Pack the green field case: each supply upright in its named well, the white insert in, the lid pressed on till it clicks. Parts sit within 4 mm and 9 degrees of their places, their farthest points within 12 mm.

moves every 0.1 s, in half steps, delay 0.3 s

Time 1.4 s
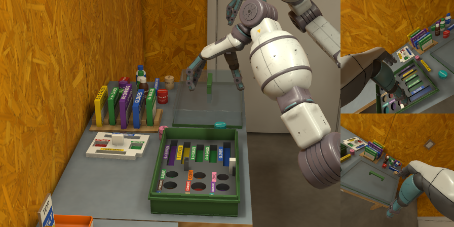C526 R574650754500600500401500516119t521486652i530630654m506630655e646667828 L533660626501600500599499483119t521514652i530370654m506370654e596677539

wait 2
R500502500 L500502500
Re504496502 Le504496496
Re508492505 Le506492494
R500500500e510490505 L500500500e509488493
Re512490507 Le511488493
Re514486507 Le511486491
Re516484507 Le513482489
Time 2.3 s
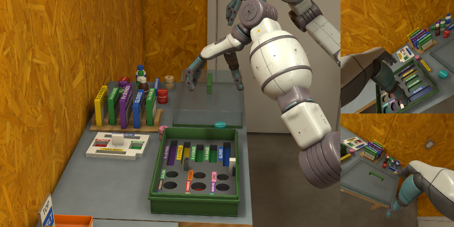C526 R574650754500600500401500516119t521486652i530630654m506630655e646666828 L533660626501600500599499483119t521514652i530370654m506370654e597676538

R500502500e517482509 L500502500e515480489
Re519480509 Le517478487
Re521476509 Le519474487
Re521476509 Le519474487
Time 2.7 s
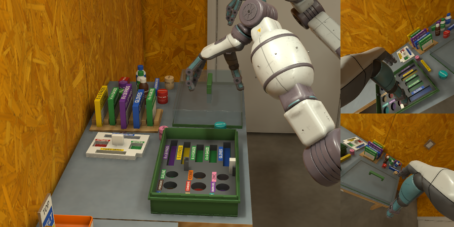C526 R574650754500600500401500516119t521486652i530630654m506630655e649663829 L533660626501600500599499483119t521514652i530370654m506370654e599673537

Re524474508 Le519472487
Re520478507 Le517474489
Re520478507 Le517474489
Re522474507 Le519470489
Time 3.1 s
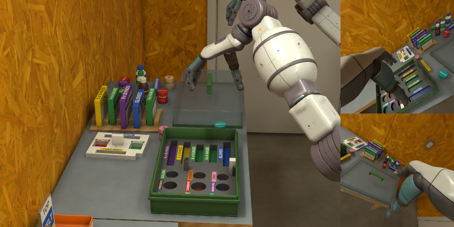C526 R574650754500600500401500516119t521486652i530630654m506630655e653658831 L533660626501600500599499483119t521514652i530370654m506370654e603667534

Re522474507 Le519472489
Re522472505 Le517468489
Re520474505 Le515472491
Re518476505 Le515474493
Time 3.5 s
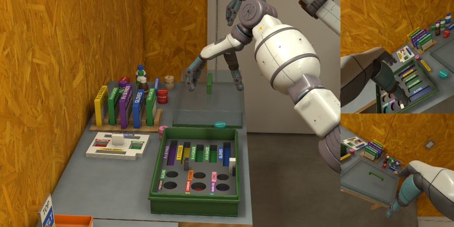C526 R574650754500600500401500516119t521486652i530630654m506630655e658653832 L533661626501600500599499483119t521514652i530370654m506370654e607661532

Re518474505 Le515472491
R502500500e520472505 L500498500e517468491
Re520470505 Le517466491
Re516474503 Le515472493
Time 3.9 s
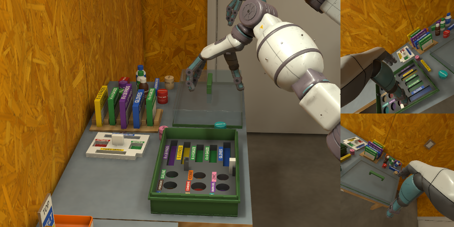C526 R574650754500600500401500516119t521486652i530630654m506630655e662647834 L533661626501600500599499483119t521514652i530370654m506370654e610655530

R500500500e512482503 Le509480493
Re510486503 L500500500e506486496
Re508488503 Le504488496
R500496500
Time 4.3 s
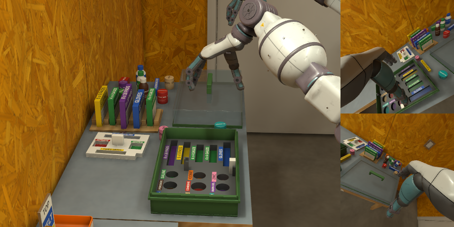C526 R574650754500600500401500516119t521486652i530630654m506630655e665641834 L533660626501600500599499483119t521514652i530370654m506370654e613648528

Le504492498
hold
hold
hold
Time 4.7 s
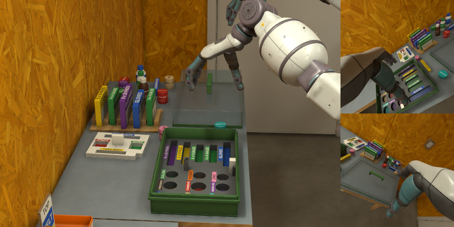C526 R574650754500600500401500516119t521486652i530630654m506630655e667639835 L533660626501600500599499483119t521514652i530370654m506370654e615646528

hold
hold
B503504504
B508510509
B513518515
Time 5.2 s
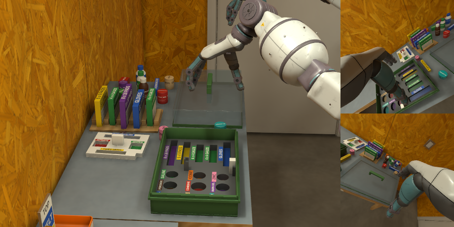C526 R574650754500600500401500516119t521486652i530630654m506630655e667638835 L533660626501600500599499483119t521514652i530370654m506370654e615645527

R494502494 B517524520
B520529525
B523532528
B524535530
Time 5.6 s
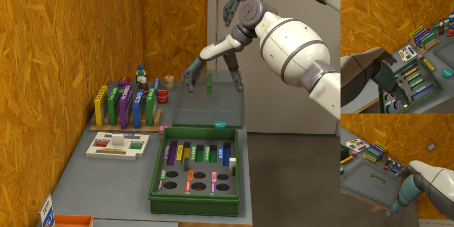C526 R569650748499600499401499514119t521486652i530630654m506630655e660638830 L531660619500600500599500485119t521514652i530370654m506370654e615645522

B525535530
B524534529
B522531527
B519527524
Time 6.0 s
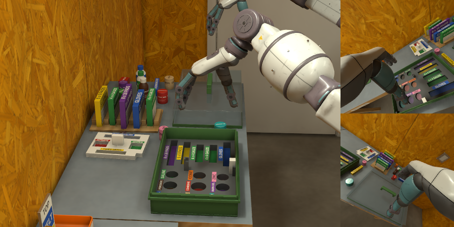C526 R551650722499600500400499506119t521486652i530630654m506630655e635638812 L524660591501600500600499493119t521514652i530370654m506370654e616645501

B516522520
B512516515
B507510508
hold
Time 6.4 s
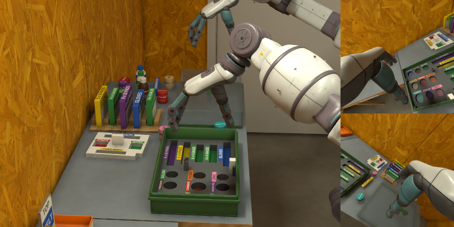C526 R535650695500600500400500497119t521486652i530630654m506630655e612638793 L519661562501600500600499502119t521514652i530370654m506370654e618645481

hold
hold
hold
hold
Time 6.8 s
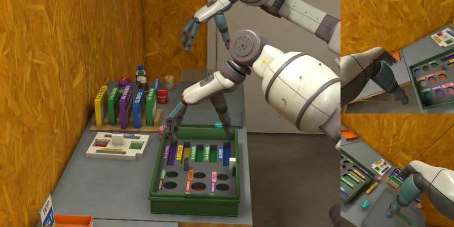C526 R530650685500600500400500495119t521486652i530630654m506630655e604638785 L517661552501600501600499504119t521514652i530370654m506370654e619645474

hold
hold
R502502498498500498500
R504504494494500496500
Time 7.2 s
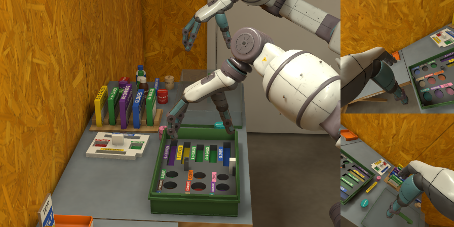C526 R531650686500600500400500495119t521486652i530630654m506630655e605638785 L518660553501600500600499504119t521514652i530370654m506370654e619645474

R505506488490502495500
R505508484486504493500
R507510478483502491500e506498502
R510510475479504489500e508498505
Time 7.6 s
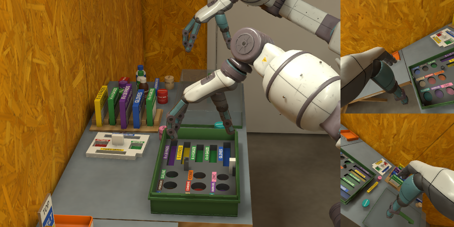C526 R531650686501600498400501495119t521486652i530630654m506630655e604638785 L518660553501600500600499504119t521514652i530370654m506370654e619645474

R514508473475506484500e504504502
R516510469471506482500e504508502
R514508465467508480500e508510507
R517504463466510476500e508508507
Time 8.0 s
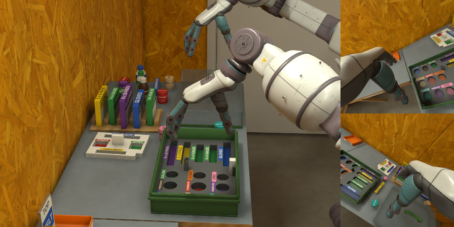C526 R533652681507599486400507497119t521486652i530630654m506630655e605639786 L518660553501600500600499504119t521514652i530370654m506370654e619645474

R519500459462512473500e510506507
R519494457458514469500e510508507
R519488457456516465500e510508507
R517482459454520463500e510512507
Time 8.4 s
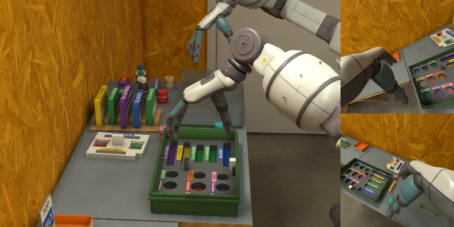C526 R537654672521591463403522499119t521486652i530630654m506630655e606641787 L518660553501600500600499504119t521514652i530370654m506370654e619645474

R513474461453522459500e511514509
R509466462451524455500e512508507
R502458468449526448500e515510511
R496450474448528444500e513512509
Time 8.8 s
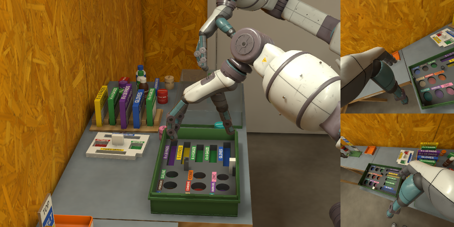C526 R542651663534571438410543500119t521486652i530630654m506630655e608642788 L518660553501600500600499504119t521514652i530370654m506370654e619645474

R485446481448530440500e513514509
R475442490446532436500e515514509
R464442502446532432500e513516509
R453442513447532428500e515514511
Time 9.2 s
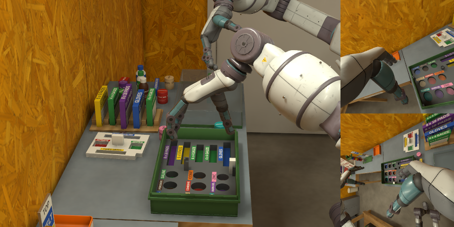C526 R543639653537524411434574492119t521486652i530630654m506630655e610644790 L518660553501600500600499504119t521514652i530370654m506370654e619645474

R442446522445532426500e515510511
R429452535445534422500e515510509
R421460549443532418500e515514509
R414472560444532416500e519514511
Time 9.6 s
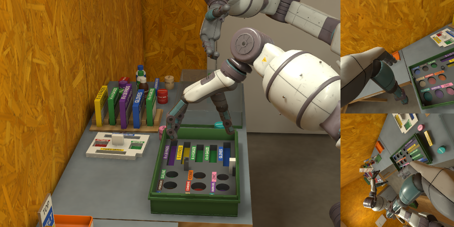C526 R536626652519480404467591474119t521486652i530630654m506630655e613647792 L518660553501600500600499504119t521514652i530370654m506370654e619645474

R409486568444530416500e519512511
R407502578442530414500e517512509
R406520586440528412500e517514509
R410536590440526414500e517514509
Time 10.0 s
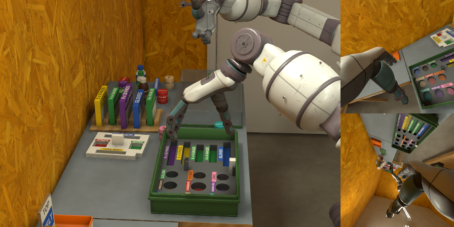C526 R516615663466444425515576437119t521486652i530630654m506630654e616649794 L518660553501600500600499504119t521514652i530370654m506370654e619645474

R415548594440526414500e519512509
R423562595438528416500e519510509
R432566594437528418500e516508507
R436564588439528422500e510506505
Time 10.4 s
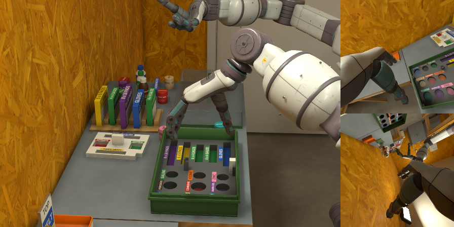C526 R494618682420457459533524409119t521486652i530630654m506630654e620652795 L518660553501600500600499504119t521514652i530370654m506370654e619645474

R440548580443532428500
R449530569448534434500
R460516555454532441500e486488493
R471506544459530447500e482488493
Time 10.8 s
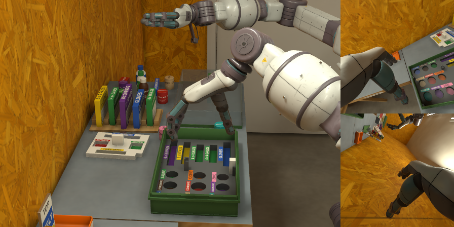C526 R477634703401503488510465407119t521486652i530630654m506630654e623653797 L518660553501600500600499504119t521514652i530370654m506370654e619645474

R480506535463526449500
R490506529467524452500
R500512524469524452500
R508518523475522452500e489476491
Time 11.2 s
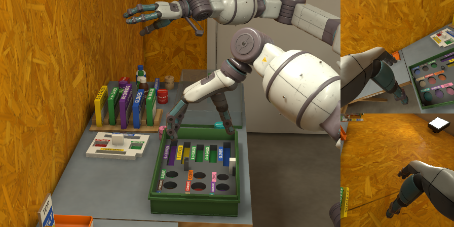C526 R468641716411546501468439427119t521486652i530630654m506630654e620650795 L518660553501600500600499504119t521514652i530370654m506370654e619645474

R514524525481520455500e494472494
R522528528487518457500e494472494
R528534530491514459500e498478496
R532532532495512462500e504476498
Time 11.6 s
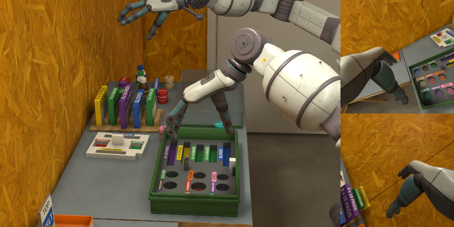C526 R469645722434575501435443450119t521486652i530630654m506630654e617646793 L518660553501600500600499504119t521514652i530370654m506370654e619645474

R534532534498510464500e504478498
R534528528498508466500e504480498
R534524526498506468500e504482498
R533518522500506472500e504482498
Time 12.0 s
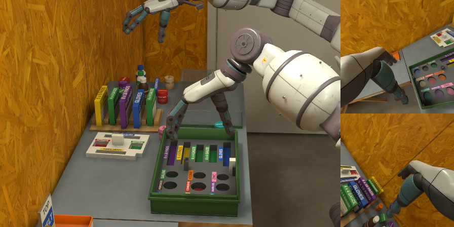C526 R476653729460591500415463462119t521486652i530630654m506630654e617641793 L518660553501600500600499504119t521514652i530370654m506370654e619645474

R533516520500504476500e502484498
R531512518499504478500e500488498
R527508516499504482500e504492500
R521508509499502484500e500492498
